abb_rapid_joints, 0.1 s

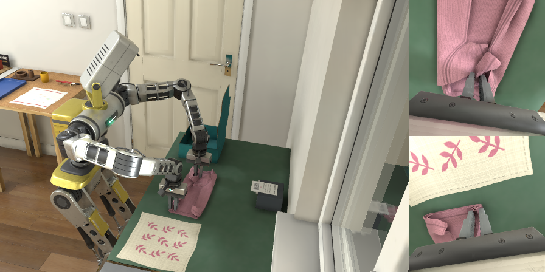R joints 99 25 -124 102 -87 59 -13, 414 -100 20, 1 0 -100, -100 5 -1, 12. L joints 96 31 -120 93 95 -64 -33, 463 147 26, 0 0 -100, -100 4 0, 12. Torso joints 369. Base. Camera 783 -1314 1124, -17 84 -51, 97 23 5
T_ROB_R: MoveAbsJ [99.4,24.6,-124.1,101.9,-87.5,58.9,-13.1], vmax, fine, tool0;
T_ROB_R: g_MoveTo 12.2;
T_ROB_L: MoveAbsJ [96.3,30.6,-119.6,92.5,94.7,-63.5,-33.2], vmax, fine, tool0;
T_ROB_L: g_MoveTo 12.0;
Set_torso [368.9];
Set_base [0.0,0.0,0.0];

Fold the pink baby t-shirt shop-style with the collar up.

T_ROB_R: MoveAbsJ [98.6,24.2,-124.0,100.3,-87.3,58.8,-14.1], vmax, fine, tool0;
T_ROB_R: g_MoveTo 20.2;
T_ROB_L: MoveAbsJ [95.7,30.0,-119.3,90.7,95.1,-63.6,-34.4], vmax, fine, tool0;
T_ROB_L: g_MoveTo 25.3;
